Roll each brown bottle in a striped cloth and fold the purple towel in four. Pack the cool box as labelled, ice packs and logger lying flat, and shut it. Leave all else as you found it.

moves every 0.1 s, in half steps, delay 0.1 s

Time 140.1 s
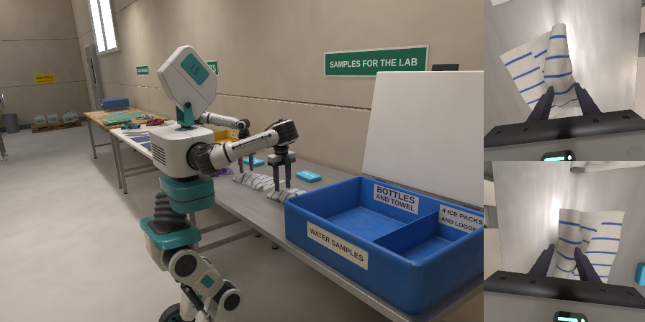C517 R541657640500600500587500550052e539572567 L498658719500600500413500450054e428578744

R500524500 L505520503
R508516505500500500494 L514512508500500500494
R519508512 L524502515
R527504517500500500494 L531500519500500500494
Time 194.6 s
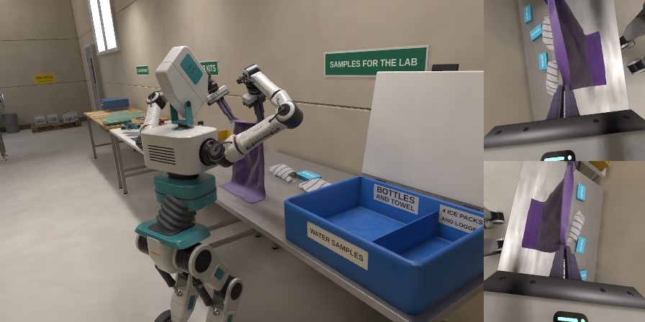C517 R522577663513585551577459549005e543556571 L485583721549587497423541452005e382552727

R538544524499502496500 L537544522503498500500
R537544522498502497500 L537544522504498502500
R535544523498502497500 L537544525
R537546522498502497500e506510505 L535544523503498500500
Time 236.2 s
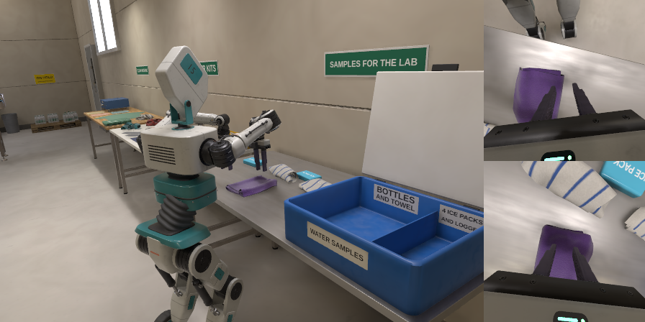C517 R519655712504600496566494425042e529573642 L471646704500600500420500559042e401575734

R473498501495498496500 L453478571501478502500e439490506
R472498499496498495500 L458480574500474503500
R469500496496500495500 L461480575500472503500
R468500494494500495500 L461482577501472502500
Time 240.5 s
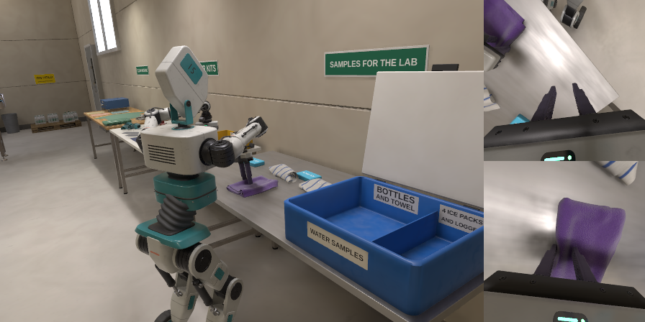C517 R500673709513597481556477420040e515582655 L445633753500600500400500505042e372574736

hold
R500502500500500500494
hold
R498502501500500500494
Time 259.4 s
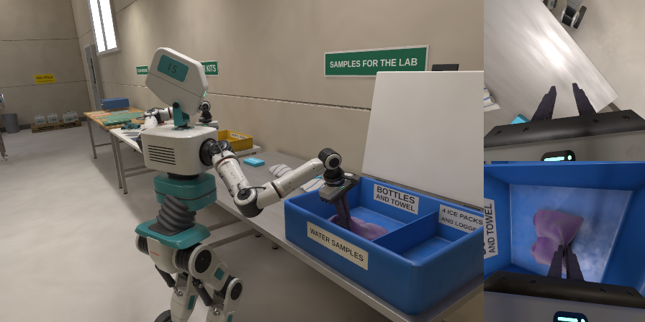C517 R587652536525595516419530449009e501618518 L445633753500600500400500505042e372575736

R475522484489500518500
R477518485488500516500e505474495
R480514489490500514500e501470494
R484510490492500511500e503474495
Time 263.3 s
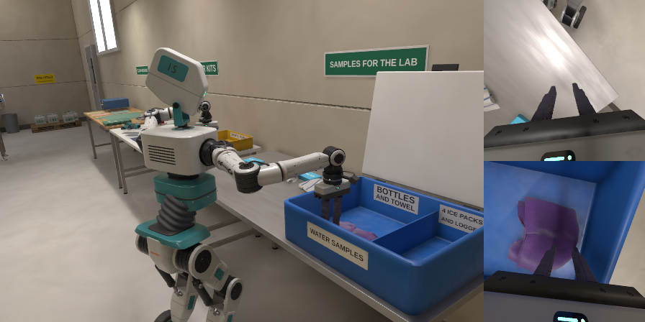C517 R573653531497600498415496447040e503595514 L445633753500600500400500505042e372575736

R554468524
R563476526502500498500
R567482528
R569486527501500496500
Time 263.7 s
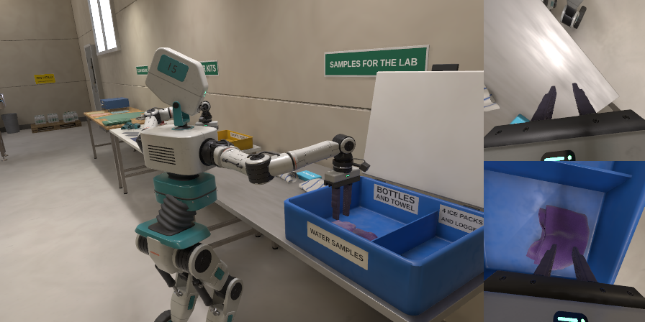C517 R584646536498600499415498447040e514590519 L445633753500600500400500505042e372575736

R569492527
R569494527
R571498529
R571504529
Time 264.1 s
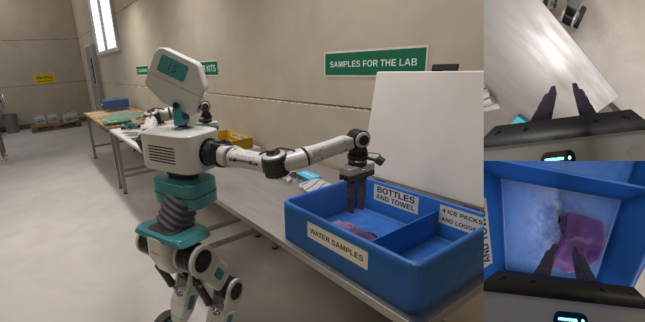C517 R599643542499600500415499447040e528590529 L445633753500600500400500505042e372575736

R571506527
R569506527
R558506523
R545504517
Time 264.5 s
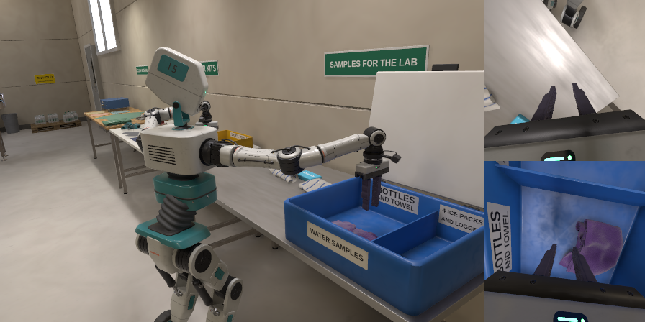C517 R615644548499600501415499447040e542593545 L445633753500600500400500505042e372575736

R530500509
R515498504
R506500499
R504500499
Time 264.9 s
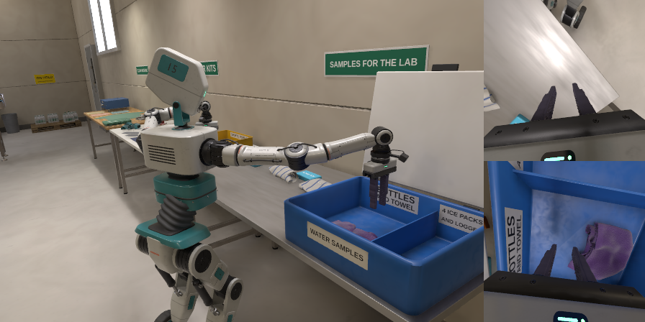C517 R621645551499600500415499447040e548592556 L445633753500600500400500505042e372575736

R502500500
hold
hold
hold
R499498494500492500520
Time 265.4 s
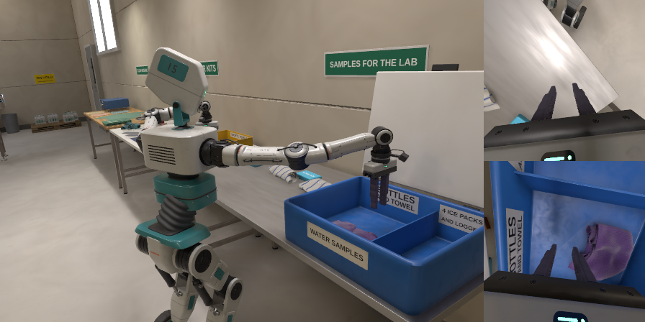C517 R622645551500600500415500447040e548592556 L445633753500600500400500505042e372575736

R496498490500482500500
R492498485500474500500
R491496479500466500500
R490496477500464500500
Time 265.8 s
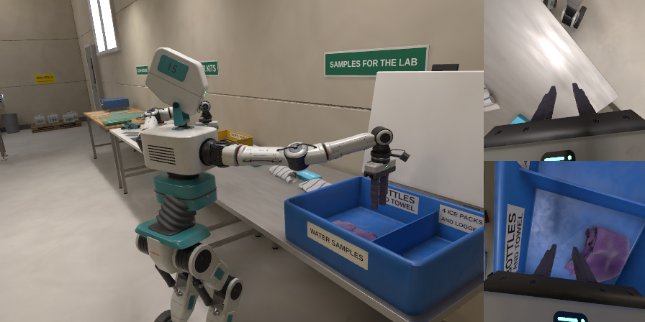C517 R621645549500600500422500437040e547593554 L445633753500600500400500505042e372575736

R489496480500464500500
R489496480500464500500
R488496478500464500500
R489496480500462500500
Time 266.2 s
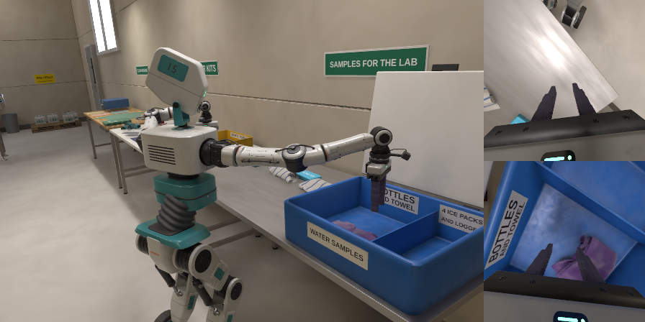C517 R618644544500600500442500418060e545593550 L445633753500600500400500505042e372575736

R489496480500464500500
R489496480500464500500
R489498480500464500500
R489500480500464500500
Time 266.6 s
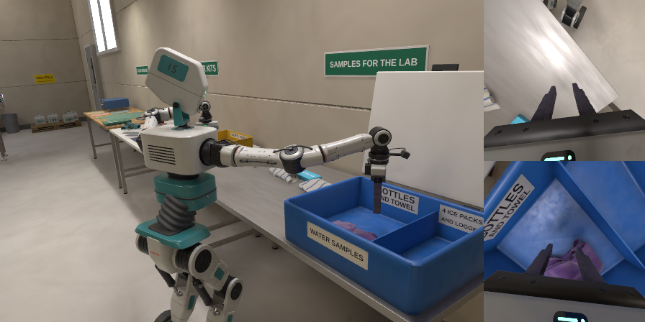C517 R616643540500600499467500405060e543592546 L445633753500600500400500505042e372575736

R489502480500464500500
R489504480500464500500
R487506480500464500500
R487506480500464502500
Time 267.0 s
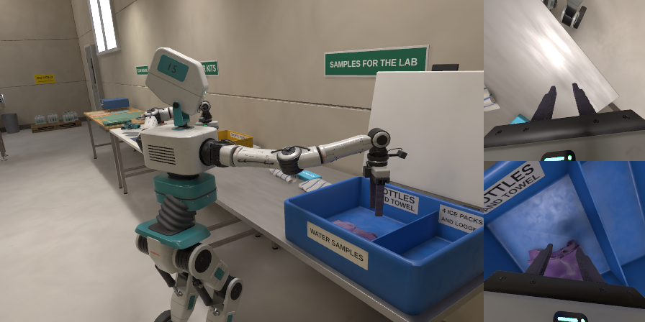C517 R613643535500600499495499400060e540592542 L445633753500600500400500505042e372575736

R486506478500464502500e489502483
R487506480500462500500e487504480
R487506480500462500500e485504482
R487506480500464500500e487502484
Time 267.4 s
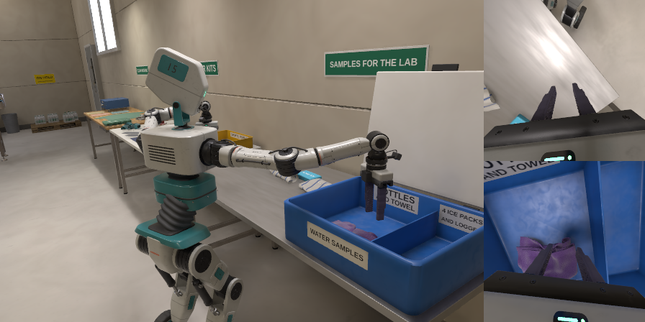C517 R610645531500600499523499403060e537592538 L445633753500600500400500505042e372575736

R487506480500466500500
R489504483500472500500
R492504487500478500500
R495504493500486500500
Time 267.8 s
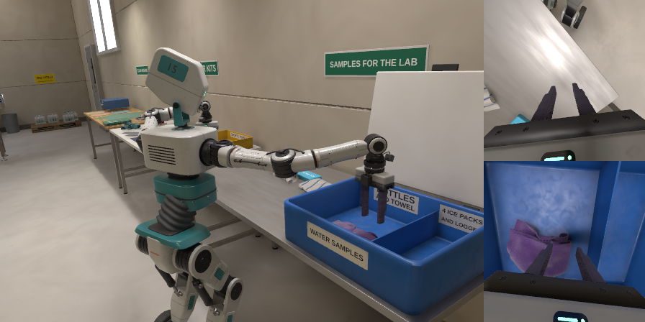C517 R608646527500600499547499412060e534592535 L445633753500600500400500505042e372575736

R497502494500492500500
hold
hold
hold
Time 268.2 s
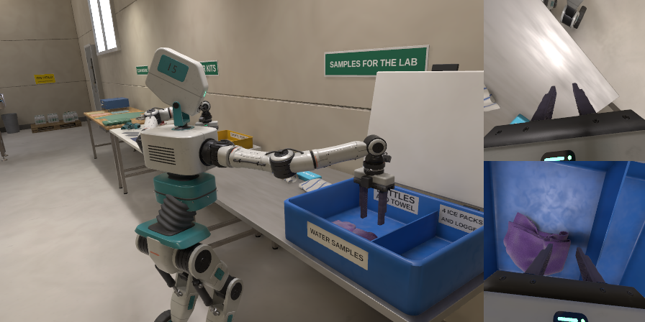C517 R607646525500600499553499415060e533592534 L445633753500600500400500505042e372575736

R489510496508500499497
R478524491514500498500
R469536485520502497500
R465544485522502499500
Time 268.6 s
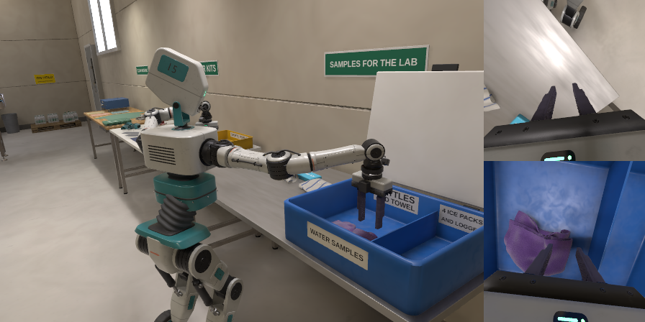C517 R604650524502600506553504416060e530592531 L445633753500600500400500505042e372575736

R470546487520500499500
R476542490516500499500e477522483 Le500498500
R485536492512502500500
R493532497
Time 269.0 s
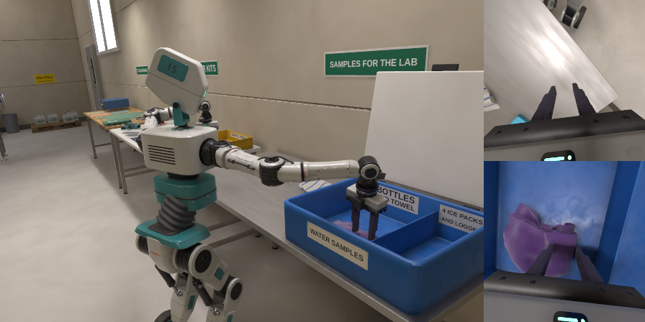C517 R598659521503598520553516416057e523596525 L445633753500600500400500505042e372575736

R498526498502500500500
R500522500
R500516500
R500512500
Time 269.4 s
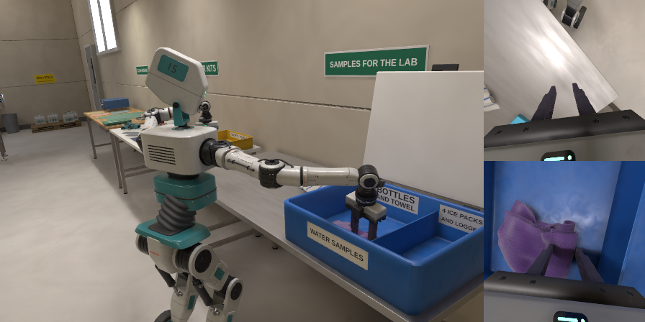C517 R597665521503598522553517417057e522598525 L445633753500600500400500505042e372575736

R500508500
R500504500
R500502500
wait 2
R497500505500500502492
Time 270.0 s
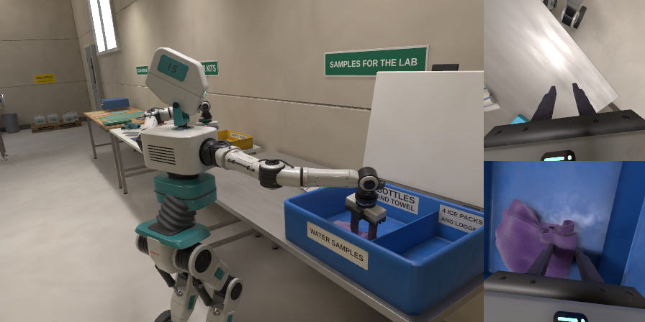C517 R597666521503598522553517417057e522598525 L445633753500600500400500505042e372574736

R493500509502500502500
R494500513502500502492
R494500511502500500492
hold
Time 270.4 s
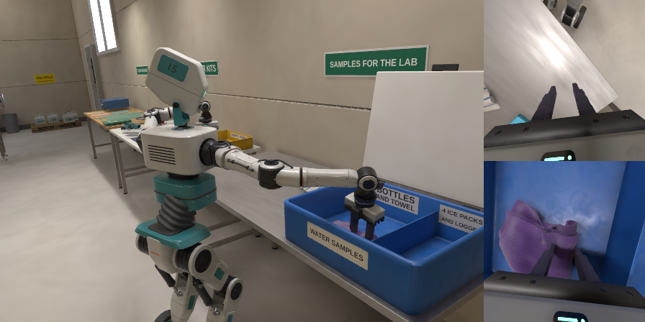C517 R596666523502597523552519417042e522598524 L445633753500600500400500505042e372574736

R498500502500500500492
hold
R500500500500500500492
hold
